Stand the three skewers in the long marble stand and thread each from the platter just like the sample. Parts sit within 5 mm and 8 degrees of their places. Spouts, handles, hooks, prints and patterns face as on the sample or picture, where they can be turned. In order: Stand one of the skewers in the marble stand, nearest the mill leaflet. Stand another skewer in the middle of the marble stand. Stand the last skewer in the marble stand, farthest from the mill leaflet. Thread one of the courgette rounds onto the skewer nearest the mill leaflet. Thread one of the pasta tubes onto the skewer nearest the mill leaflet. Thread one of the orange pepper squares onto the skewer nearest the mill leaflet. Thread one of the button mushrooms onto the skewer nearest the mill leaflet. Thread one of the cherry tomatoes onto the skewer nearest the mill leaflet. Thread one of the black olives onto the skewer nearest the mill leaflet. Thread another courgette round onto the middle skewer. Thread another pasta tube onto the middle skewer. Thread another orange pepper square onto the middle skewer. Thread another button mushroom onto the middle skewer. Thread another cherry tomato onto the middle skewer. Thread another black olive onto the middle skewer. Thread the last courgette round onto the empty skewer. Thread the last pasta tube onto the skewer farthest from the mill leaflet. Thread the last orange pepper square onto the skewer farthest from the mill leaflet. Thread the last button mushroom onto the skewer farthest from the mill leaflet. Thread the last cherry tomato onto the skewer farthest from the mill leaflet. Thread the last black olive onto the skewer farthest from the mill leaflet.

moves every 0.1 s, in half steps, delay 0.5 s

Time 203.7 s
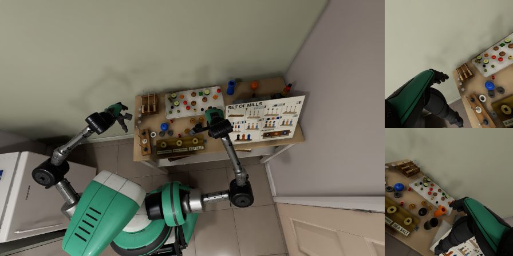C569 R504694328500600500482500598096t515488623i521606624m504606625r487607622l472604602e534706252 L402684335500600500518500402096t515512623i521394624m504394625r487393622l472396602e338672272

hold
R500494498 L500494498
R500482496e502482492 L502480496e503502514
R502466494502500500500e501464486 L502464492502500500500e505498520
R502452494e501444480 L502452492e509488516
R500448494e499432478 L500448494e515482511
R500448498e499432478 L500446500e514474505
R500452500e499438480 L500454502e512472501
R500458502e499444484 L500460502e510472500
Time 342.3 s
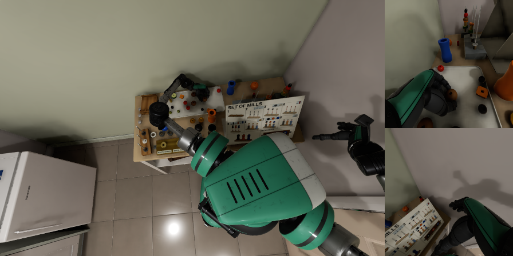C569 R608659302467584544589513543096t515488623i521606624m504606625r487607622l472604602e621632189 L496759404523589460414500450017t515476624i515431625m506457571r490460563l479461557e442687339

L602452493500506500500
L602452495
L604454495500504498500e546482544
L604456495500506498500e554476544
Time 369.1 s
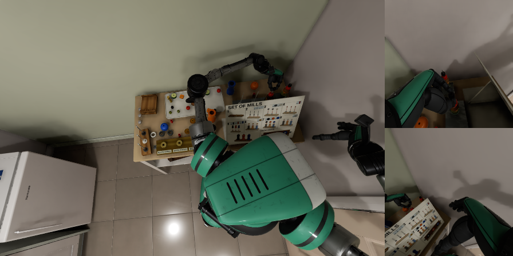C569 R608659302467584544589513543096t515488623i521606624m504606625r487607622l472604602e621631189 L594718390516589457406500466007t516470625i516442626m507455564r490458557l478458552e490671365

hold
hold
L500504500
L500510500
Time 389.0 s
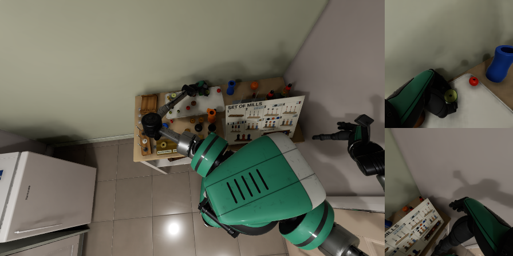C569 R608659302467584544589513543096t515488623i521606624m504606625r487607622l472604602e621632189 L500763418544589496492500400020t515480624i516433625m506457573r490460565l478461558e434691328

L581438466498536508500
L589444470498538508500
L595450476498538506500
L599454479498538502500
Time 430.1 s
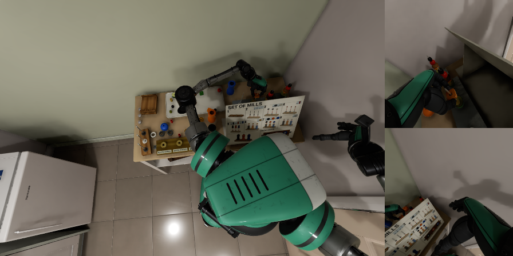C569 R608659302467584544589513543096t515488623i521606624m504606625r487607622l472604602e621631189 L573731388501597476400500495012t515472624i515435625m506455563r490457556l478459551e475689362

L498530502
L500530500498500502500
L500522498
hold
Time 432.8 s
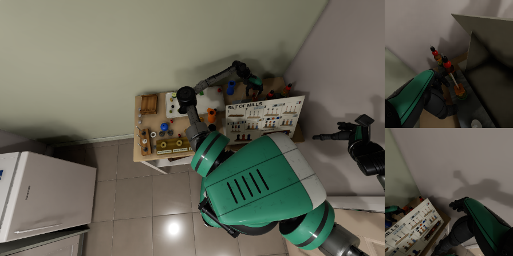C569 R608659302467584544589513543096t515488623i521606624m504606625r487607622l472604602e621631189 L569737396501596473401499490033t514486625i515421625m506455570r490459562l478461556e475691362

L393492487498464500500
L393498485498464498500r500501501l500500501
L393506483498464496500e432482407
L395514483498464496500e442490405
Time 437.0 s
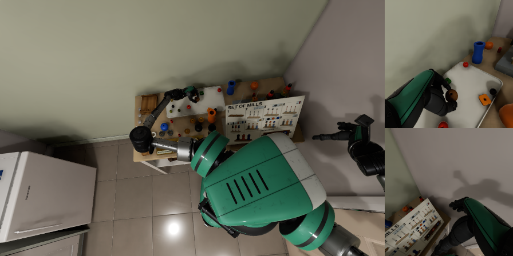C569 R608658302467584544589513543096t515488623i521606624m504606625r487607622l472604602e621631188 L484750398543589486466501406018t515477625i515432626m506456570r491460562l479461556e427683308

L600452505500528504500
L602454503500528504500
L604456503500526504500
L604460499498526502500
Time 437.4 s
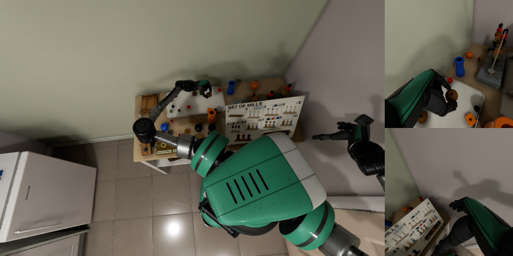C569 R608659302467584544589513543096t515488623i521606624m504606625r487607622l472604602e621631189 L505739399538590479446503416018t516477625i515432626m506456569r490459561l479460555e430683319

L606460495496526502500
L606462489496526500500
L603466483496526498500
L597470480496526496500
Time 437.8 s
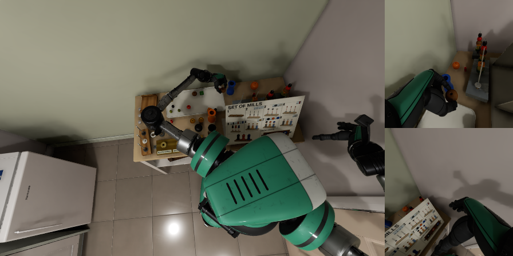C569 R608659302467584544590513543096t515488623i521606624m504606625r487607622l472604602e621631188 L529727400528592472428501431018t516477625i515432626m506456569r490459561l479460555e442683339

L589472478496522496500
L567480481498516496500e549492526
L541488486500510496500
L518494493
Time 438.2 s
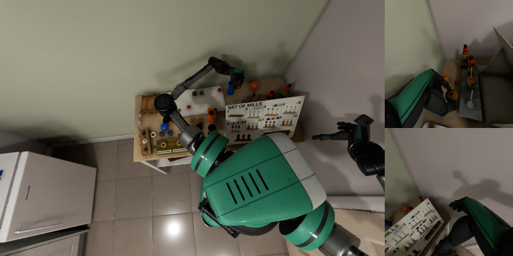C569 R608659302467584544590513543096t515488623i521606624m504606625r487607622l472604602e621631188 L549720399522591465417498444018t516477625i515432626m506456569r490459561l479460555e453683351

L504496498500502498500
hold
hold
L500500500
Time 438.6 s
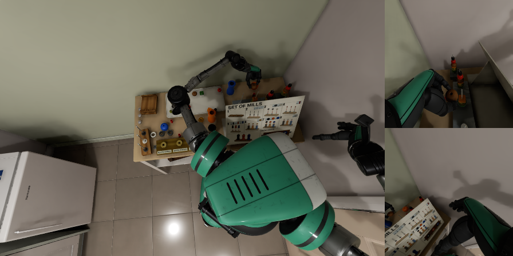C569 R608659302467584544590513543096t515488623i521606624m504606625r487607622l472604602e621631189 L567715395517590459409499459018t516477625i515432626m506456569r490459561l479460555e468683359

hold
hold
hold
L505500488498500500500
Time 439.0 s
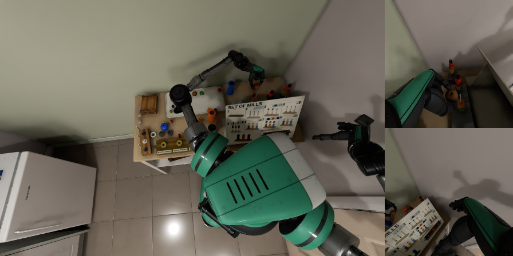C569 R608658302467584544589513543096t515488623i521606624m504606625r487607622l472604602e621632189 L570714394518589459408500461018t516477625i515432626m506456569r490459561l479460555e469682360

L513502477
L517504471
L515504473
L509508484
L504512494
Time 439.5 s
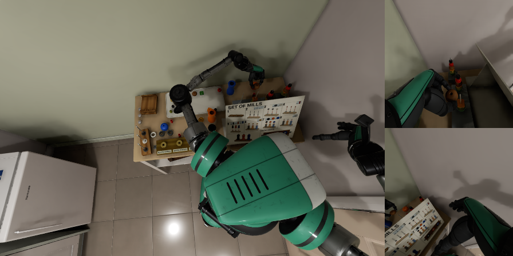C569 R608659302467584544589513543096t515488623i521606624m504606625r487607622l472604602e621632189 L570714394518589459408500461018t516477625i515432626m506456569r490459561l479460555e469683360

L500512498
L500512500
L500512500
L500512500
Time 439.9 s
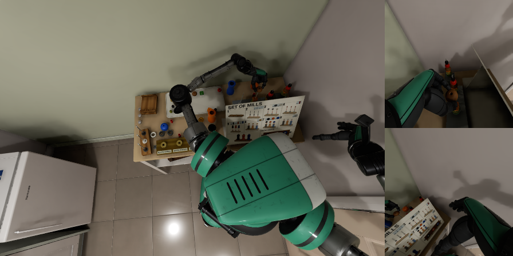C569 R608659302467584544589513543096t515488623i521606624m504606625r487607622l472604602e621632189 L573715389518589458408500461018t516477625i515432626m506456569r490459561l479460555e469683360

hold
hold
Lt499495499
hold
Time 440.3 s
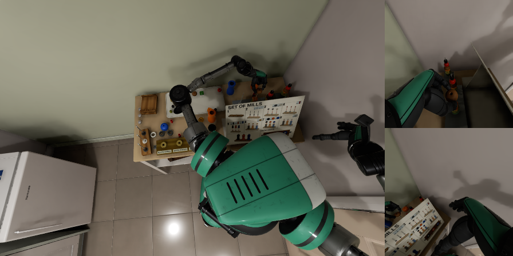C569 R608659302467584544589513543096t515488623i521606624m504606625r487607622l472604602e621632189 L573718388518589458408500461018t516477625i515432626m506456569r490459561l479460555e469684360

hold
L500506500
L500514500
L500520500
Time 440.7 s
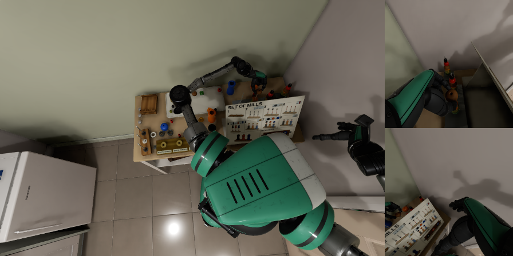C569 R608659302467584544589513543096t515488623i521606624m504606625r487607622l472604602e621632189 L573719388518589458408500461018t516477625i515432626m506456569r490459561l479460555e469684360

L500526500
L498538500
L498552500
L500560500500500502500
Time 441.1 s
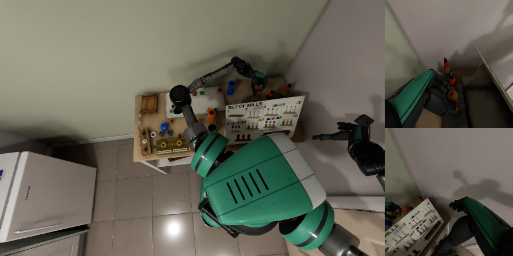C569 R608659302467584544589513543096t515488623i521606624m504606625r487607622l472604602e621632189 L573720388518589458408500461018t515477625i515432626m506456569r490459561l479460555e469684360

L500560498
L500548500e502506500
L498532500t500494499i501507498m500500499r500499499
L500514500i501506498
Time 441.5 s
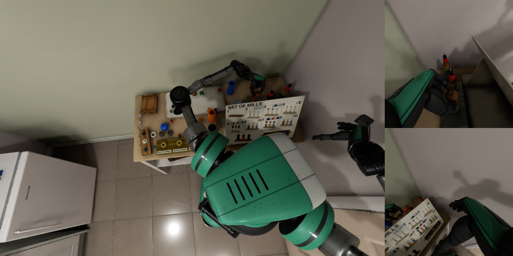C569 R608659302467584544589513543096t515488623i521606624m504606625r487607622l472604602e621632189 L573728388518589458408500461018t515477625i515432626m506456569r490459561l479460555e469687360

hold
hold
hold
L500502500t500495499i501504499
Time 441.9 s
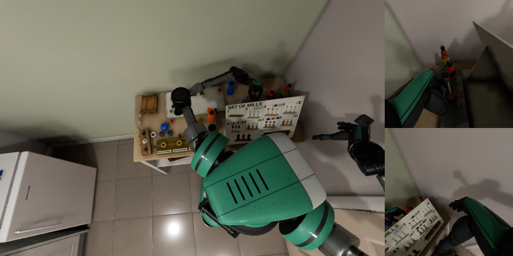C569 R608658302467584544589513543096t515488623i521606624m504606625r487607622l472604602e621631189 L573737388517589458408499461018t515477625i515432626m506456569r490459561l479460555e469689360

L500498498t500498500i500501500
Lt500501500i500499500
L500498500t500502500i500499500
L494494510t500502500i500498500
L487490525t500502500i500498500
L472484541500498502500t500505500i500494500m500500501r500500501l500500501
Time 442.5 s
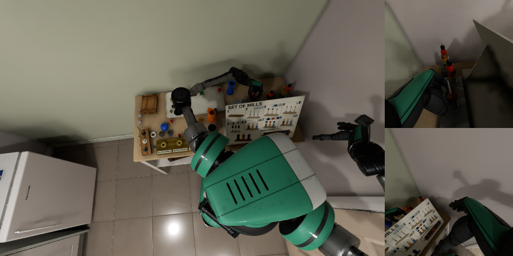C569 R608659302467584544589513543096t515488623i521606624m504606625r487607622l472604602e621631189 L573738388517589458408499461018t516478625i515433625m506456568r490458560l479460555e469689360

L454484550502496502500t500505500i500492500m500500504r500501503l500500502
L426490539506492504500m500500505r500502503l500501503
L405502520510488506500m500500504r500501503
L394508507510488506500m500500503r500500502l501501502
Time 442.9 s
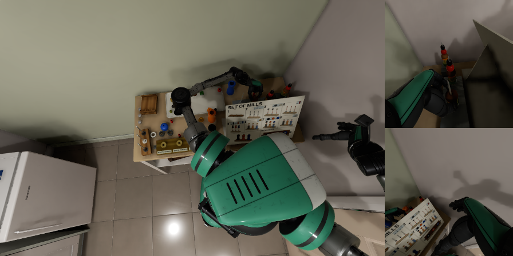C569 R608659302467584544589513543096t515488623i521606624m504606625r487607622l472604602e621631189 L572737390517589458408499461021t515480625i515431625m506456568r490458560l479460555e469688360

L394508499508490504500r500500502
L394508495506492502500r500500502l500500501
L396510493506492502500l500500501
L395512491504492500500
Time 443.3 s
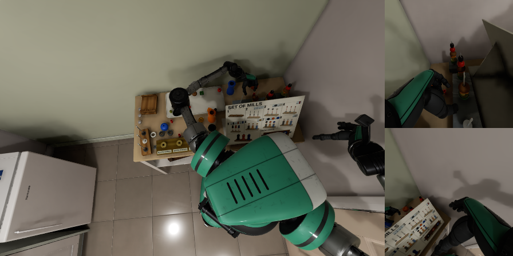C569 R608659302467584544589513543096t515488623i521606624m504606625r487607622l472604602e621631188 L563735398517590460409498458029t515484625i515423625m506456571r490460563l478460557e465688358

L393512487502494500500
L393512485500494498500e451494436
L395516485498492498500
L397518485498492496500
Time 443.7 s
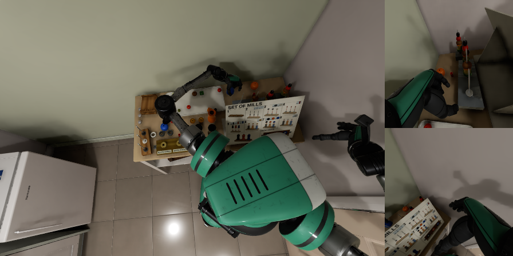C569 R608659302467584544589513543096t515488623i521606624m504606625r487607622l472604602e621631189 L537737398517593469414499450031t515485625i515422625m506456574r490460566l479461559e445685343

L397522485496492496500
L397524485494490496500
L397526487494488496500
L397528489494488496500
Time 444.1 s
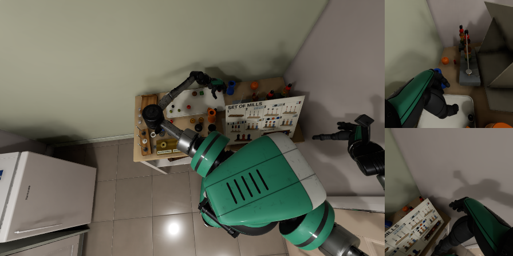C569 R608659302467584544589513543096t515488623i521606624m504606625r487607622l472604602e621631189 L514740395520594471416501445031t515485625i515422625m506456574r490460566l479461560e435683329

L399532489492488498500
L405536490490486498500
L418538492492486498500
L446536496
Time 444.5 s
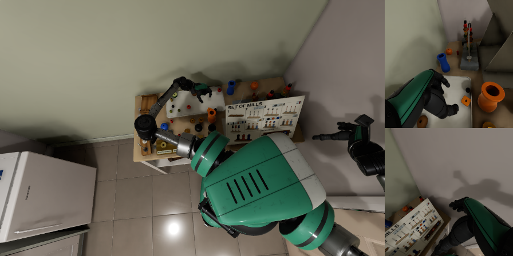C569 R608659302467584544589513543096t515488623i521606624m504606625r487607622l472604602e621631189 L495744392524592470420502440031t515485625i515422625m506456574r490460566l479461560e430681320

L476530499498496500500
L496518500
hold
hold
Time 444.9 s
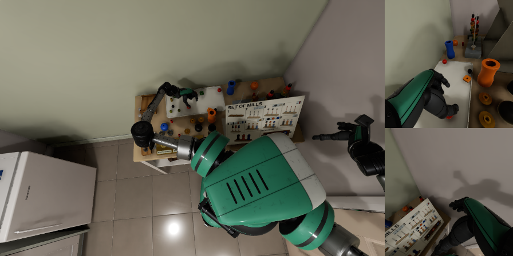C569 R608659302467584544589513543096t515488623i521606624m504606625r487607622l472604602e621631189 L474750389530590468426500432031t515485625i515422625m506456574r490460566l479461560e428682313

hold
hold
hold
hold
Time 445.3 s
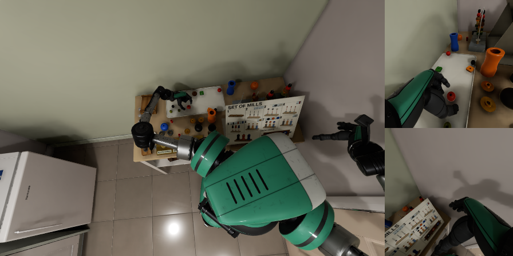C569 R608659302467584544589513543096t515488623i521606624m504606625r487607622l472604602e621631189 L467756389532589467429499429031t515485625i515422625m506456574r490460566l479461560e428683313

L502514504t500494500i500505500
L504528506
L504530506
L502522504t500495499i500504500
L502512502t500495499i500504500
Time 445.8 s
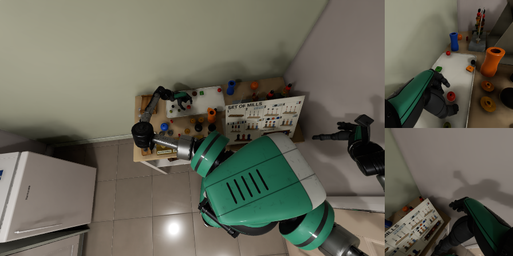C569 R608659302467584544589513543096t515488623i521606624m504606625r487607622l472604602e621631189 L467756389532589468429499429031t515485625i515422625m506456574r490460566l479461560e428683313

L502502500t500496500i500504500
Lt500497500i500504500
Lt500497500i500504500
Lt499496500i499504500
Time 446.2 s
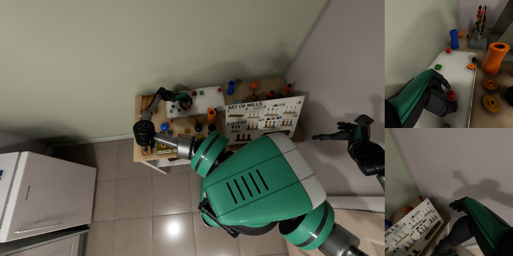C569 R608659302467584544589513543096t515488623i521606624m504606625r487607622l472604602e621631189 L467762390532589467429499429022t515479625i515427625m506456574r490460566l479461560e429684316

L500498500i500504500
L500486500t500499500i500502500
L504470500t501497499i501504499m500500498r500500498l500499498
L518450501500504498500m500500497r500500497l501500497
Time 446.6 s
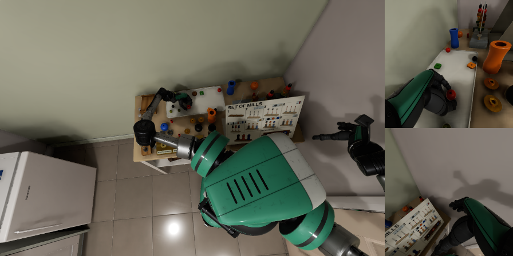C569 R608659302467584544589513543096t515488623i521606624m504606625r487607622l472604602e621631189 L468762390531589468429499429016t516475624i515432625m506456574r490460566l479461560e429684316

L538436502502508496500t500494499i500506499m500500497l501500497
L564436503504512496500i500505499m500500497r500500497l501500498
L584442506506516496500m500500497l500499498
L595444510506516496500m500500497r500499498
L595444510506512498500
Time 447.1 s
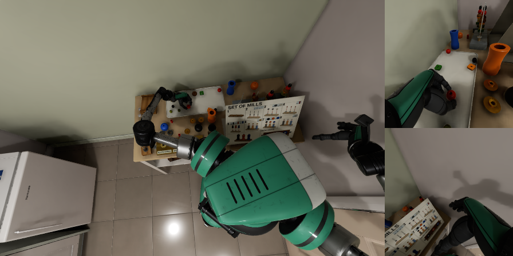C569 R608659302467584544589513543096t515488623i521606624m504606625r487607622l472604602e621631189 L468758390531589467429499429013t515474624i515434625m507456573r490460565l478461558e428683314

L595446510506510500500
L595448512506510500500
L595448512506508500500
L597448512506506502500
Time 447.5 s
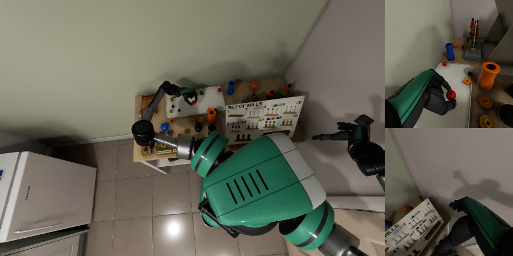C569 R608659302467584544589513543096t515488623i521606624m504606625r487607622l472604602e621631189 L480747391531589467424503435012t515473624i515435625m507456570r490460562l479461556e429682315

L597452512506506504500
L599454510504506504500
L600456507502506504500
L600458505500506504500
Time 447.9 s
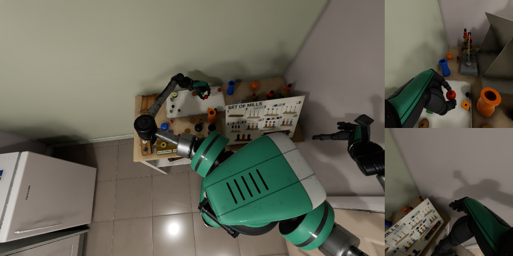C569 R608659302467584544590513543096t515488623i521606624m504606625r487607622l472604602e621631189 L503734394528591469418506443012t515473624i515435625m507456568r490459561l479460555e432681324

L602462501498506502500
L604468499498508502500
L606472495496510502500e569500563
L604476491492510500500e575496559
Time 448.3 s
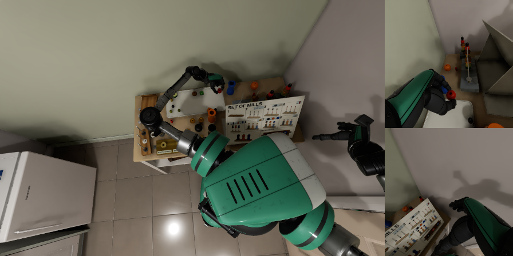C569 R608659302467584544590513543096t515488623i521606624m504606625r487607622l472604602e621631189 L524724396524592471415506447012t515473624i515435625m507456568r490459561l479460555e440683336

L600482487490510500500
L591490484490510498500
L569492487492508498500
L542496490494506498500
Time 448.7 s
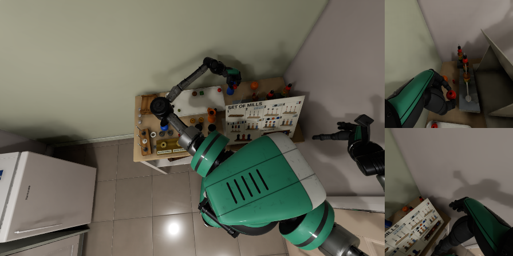C569 R608659302467584544590513543096t515488623i521606624m504606625r487607622l472604602e621631189 L543717397521593468413503451012t515473624i515435625m507456568r490459561l479460555e449684347

L518498495
hold
hold
hold
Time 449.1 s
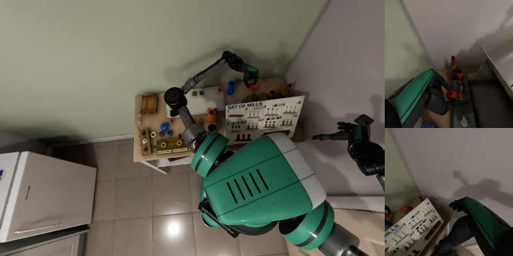C569 R608659302467584544589513543096t515488623i521606624m504606625r487607622l472604602e621632189 L566713394518590460409499459012t515473624i515435625m507456568r490459561l479460555e468684359

hold
hold
hold
L506500490t501494499i501505499r500499499l500500499
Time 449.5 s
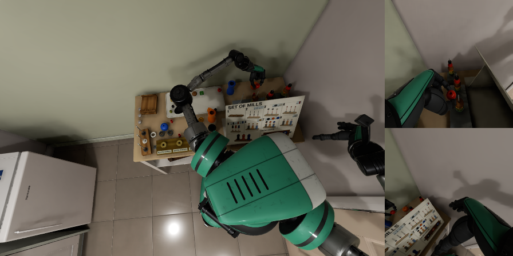C569 R608659302467584544589513543096t515488623i521606624m504606625r487607622l472604602e621632189 L570713393517589458408499461012t515473624i515435625m507456568r490459561l479460555e470684360

L511502479i501506499m500500499
L515504475r500499498
L513506477l500499499
L507508488m500499499
L502512496
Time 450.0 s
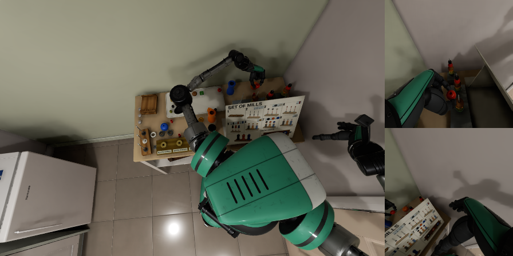C569 R608659302467584544589513543096t515488623i521606624m504606625r487607622l472604602e621632189 L570713393517589458408499461012t515473624i515435625m507456568r490459561l479460555e470684360

L500512500
L500512500
L500512500
L500512500
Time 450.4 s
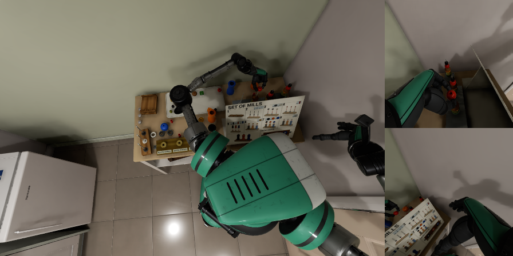C569 R608659302467584544589513543096t515488623i521606624m504606625r487607622l472604602e621632189 L573714388517589458408499461012t516472624i515435626m507456567r490458559l478459554e469684360

L500508500502500500500
hold
hold
hold
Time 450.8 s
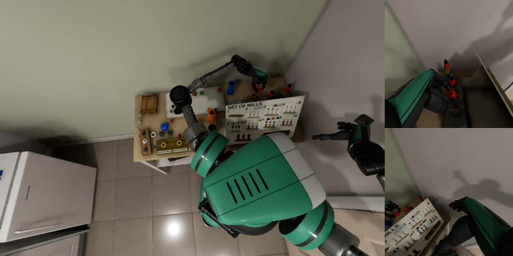C569 R608659302467584544589513543096t515488623i521606624m504606625r487607622l472604602e621632189 L573716388517589458408499461012t516472624i515435626m507455566r490458559l478459553e469685360

L500506500
L500514500t499493498i501507498m500500499r500500499
L500522500l501500499
L500530500
L498544500e500506500
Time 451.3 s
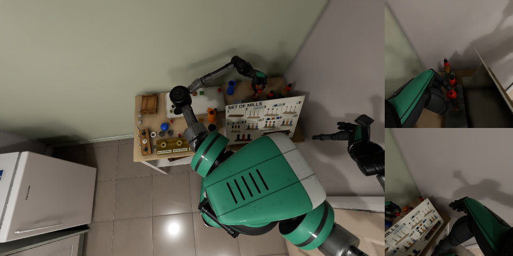C569 R608659302467584544589513543096t515488623i521606624m504606625r487607622l472604602e621632189 L573718388517589459408500461012t516472625i515435626m507455566r490458559l478459553e469685360

L498556500e498508498
L500550500
L500536498
L500516500t501498500i500502500
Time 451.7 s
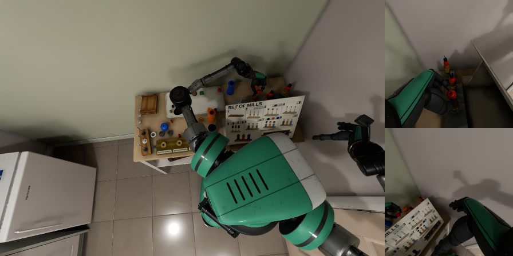C569 R608659302467584544589513543096t515488623i521606624m504606625r487607622l472604602e621632189 L573722388517589459408500461012t515472624i515435625m507455565r490458558l479459553e469686360

Lm500500501r500500501l500500501
hold
L500500498t500500501i500500501m499501509r500502508l500502507
Lt499499501i500501501
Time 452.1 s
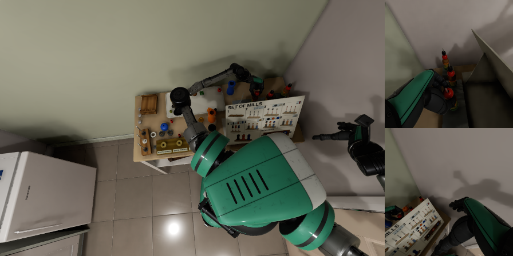C569 R608659302467584544589513543096t515488623i521606624m504606625r487607622l472604602e621631189 L573732388517589458408499461003t515466623i516441624m507455565r490458558l479459552e468688359

L500500500t499498501i500502501
Lt499496500i500504500
Lt500496500i500505500
Lt500495500i500505500
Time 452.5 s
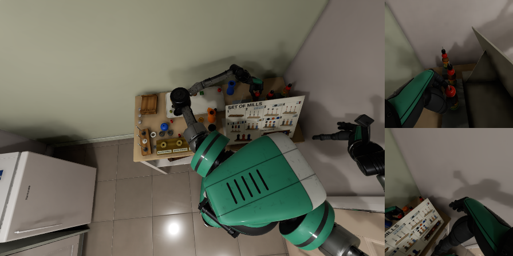C569 R608659302467584544589513543096t515488623i521606624m504606625r487607622l472604602e621631189 L573732388517589459408500461003t516467623i516441624m507456566r490458559l479459553e468688359

Lt500499500i500502500
Lt500500499i500501499
Li500498499
Lt500502500i500497500
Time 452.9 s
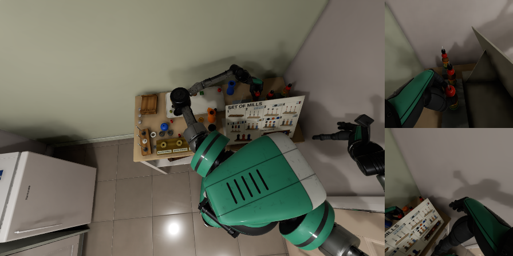C569 R608659302467584544589513543096t515488623i521606624m504606625r487607622l472604602e621631189 L573732388517589459408499461000t515464624i516443626m506457574r490460566l479461560e468688359

Lt500505500i499493500
Lt500511500i499489500
Lt500512500i499487500
hold
